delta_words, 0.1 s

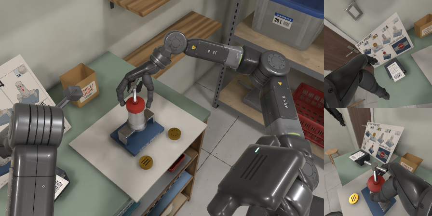R -72 686 611, -7 80 -60, -99 0 11, 64, tips 14 7 124, 24 86 125, 6 86 125, -10 40 66, -21 39 60. L -272 560 337, 0 100 0, 87 0 -49, 96, tips 15 12 123, 21 -106 124, 4 -106 125, -13 -107 122, -28 -104 102. Base. Camera 858, 1 76 65, 100 -2 0

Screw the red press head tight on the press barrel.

R away 1 tipright 1 close 9t501505500i500495500m500495500r500500500l501500500 L right 0 tipaway 0 B500500500
